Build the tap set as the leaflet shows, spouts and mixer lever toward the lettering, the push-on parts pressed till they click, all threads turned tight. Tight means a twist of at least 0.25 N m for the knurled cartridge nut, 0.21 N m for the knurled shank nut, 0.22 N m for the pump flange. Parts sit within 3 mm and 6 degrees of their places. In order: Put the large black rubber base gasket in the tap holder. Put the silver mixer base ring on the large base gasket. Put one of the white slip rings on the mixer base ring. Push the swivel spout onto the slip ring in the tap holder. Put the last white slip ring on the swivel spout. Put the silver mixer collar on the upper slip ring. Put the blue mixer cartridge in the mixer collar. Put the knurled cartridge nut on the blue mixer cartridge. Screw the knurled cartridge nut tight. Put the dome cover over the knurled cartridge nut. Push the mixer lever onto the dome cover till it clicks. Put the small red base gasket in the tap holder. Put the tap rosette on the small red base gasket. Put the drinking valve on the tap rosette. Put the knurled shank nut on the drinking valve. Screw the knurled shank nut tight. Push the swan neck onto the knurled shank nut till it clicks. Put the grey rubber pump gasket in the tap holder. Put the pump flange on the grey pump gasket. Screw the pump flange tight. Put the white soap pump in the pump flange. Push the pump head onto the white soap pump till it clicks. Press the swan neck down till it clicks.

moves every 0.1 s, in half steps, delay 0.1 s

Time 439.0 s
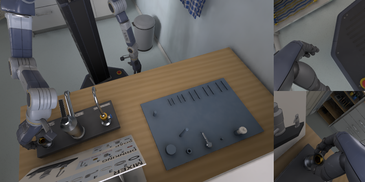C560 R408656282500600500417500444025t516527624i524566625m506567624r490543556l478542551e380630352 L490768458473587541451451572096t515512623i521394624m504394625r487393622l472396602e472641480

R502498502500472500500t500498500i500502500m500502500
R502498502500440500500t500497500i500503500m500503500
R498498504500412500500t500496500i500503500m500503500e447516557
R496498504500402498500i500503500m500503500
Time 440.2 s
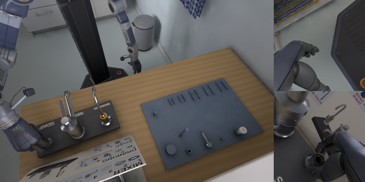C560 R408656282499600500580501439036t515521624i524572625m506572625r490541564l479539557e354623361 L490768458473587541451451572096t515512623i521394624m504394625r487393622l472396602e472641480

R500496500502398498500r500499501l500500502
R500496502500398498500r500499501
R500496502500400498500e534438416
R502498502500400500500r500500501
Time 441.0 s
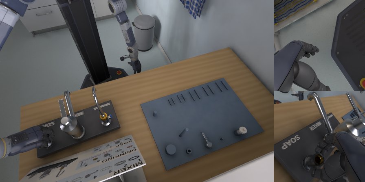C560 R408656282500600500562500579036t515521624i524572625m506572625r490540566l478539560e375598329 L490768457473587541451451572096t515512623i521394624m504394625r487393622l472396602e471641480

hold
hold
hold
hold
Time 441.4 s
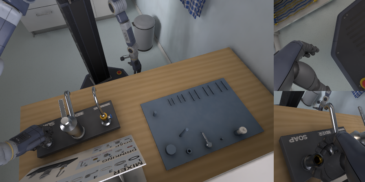C560 R408656282500600500548499588036t515521624i524572625m506572625r490540566l478539560e377597327 L490768458473587541451451572096t515512623i521394624m504394625r487393622l472396602e471641480

hold
R502500504
hold
R500500502
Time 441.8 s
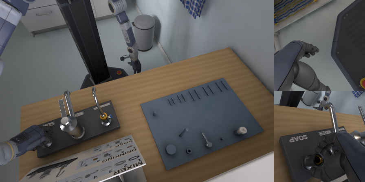C560 R408656282500600501548500588036t515521624i524572625m506572625r490540566l478539560e377597328 L490768458473587541451451572096t515512623i521394624m504394625r487393622l472396602e471641480

hold
R500498502
hold
Rt500505500i500496500m500496500
R500498502498502500500
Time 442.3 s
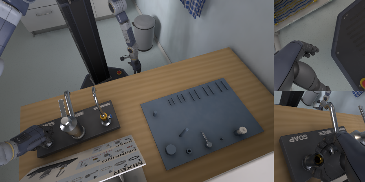C560 R408656282500600500548500588034t516522624i524571625m506571625r490540566l478539560e377597327 L490768457473587541451451572096t515512623i521394624m504394625r487393622l472396602e471641480

R500498502498510500500i500496500m500496500
R500498504500518500500t500506499r500500499l501500499e482502506
R500498504500542500500t501514496i499494498m500495498r500500497l501500497
R500498502500574500500
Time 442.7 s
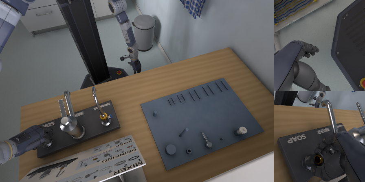C560 R408656282499600500569501572026t514526624i524567625m506567624r490540564l479539558e372599330 L490768457473587541451451572096t515512623i521394624m504394625r487393622l472396602e472641480

R500498504500594498500t502514497i499493499m500494499r500500497l501500497
R500496504500600498500t502514497i499492499m500494499r500500497l501500497e427556575
R500496504500602500500t503516496i499492498m500493498r500500497
R500498504500602500500t503515496m500494498r500500497l500500498
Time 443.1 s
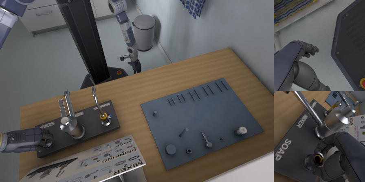C560 R407656282500600500599500514025t514527624i524567625m506567625r490540561l480539555e357611345 L490768458473587541451451572096t515512623i521394624m504394625r487393622l472396602e472641480

R500498504500602500500t503511497i499495498m500496498r500500497l500500498
R500498504498602500500t503509498i499496499m500497499l500500498e481550578
R500498504498602500500t504507498i499496499m500498499r500501498l500501498
R502498504500600500500t503507499m500497499
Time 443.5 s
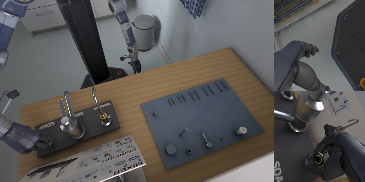C560 R407656282500600500580500440026t515527624i524568625m506568625r491540558l479540552e353623363 L490768458473587541451451572096t515512623i521394624m504394625r487393622l472396602e472641480

R502498502500600500500
R502498502498602500500t503509498i499494499m500496499r499501499l500501499
R502498502498602502500i499495499
R502498502500602502500t503510498i499495499r499501499l500501499e551522483
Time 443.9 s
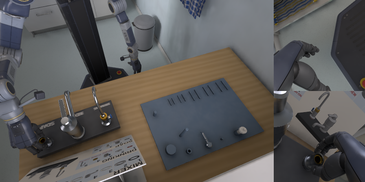C560 R407656282501600500515500401026t515526624i524567625m506567625r490541557l478541551e362632369 L490768458473587541451451572096t515512623i521394624m504394625r487393622l472396602e472641480

R502498502500602502500t503509498r500502499
R502498502500602502500t503508498
R500498502500602504500i499496499m500497499e554486435
R500498500500602504500t503507499l500500501
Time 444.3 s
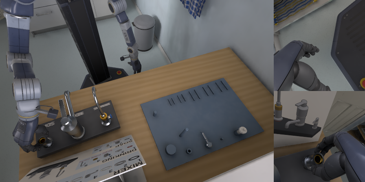C560 R407656282501600500441500419026t515526624i524567625m506567625r490543556l478542551e373633359 L490768458473587541451451572096t515512623i521394624m504394625r487393622l472396602e472641480

R502498502500578502500r500500501
R502496502500536502500t503509498
hold
hold
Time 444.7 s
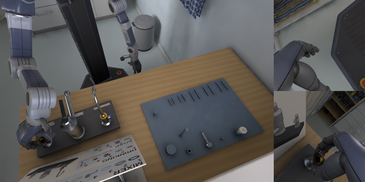C560 R408656282501600499417500445026t515526624i523568625m506567625r490543557l478542552e380631352 L490768457473587541451451572096t515512623i521394624m504394625r487393622l472396602e472641480

Rt502505499i500497499m500498499
R500498500500496502500t501502500i500499500m500499500
R500498500500486502500t500499500i500501500m500501500
R500498502500472500500t500498500i500502500m500502500e477504514
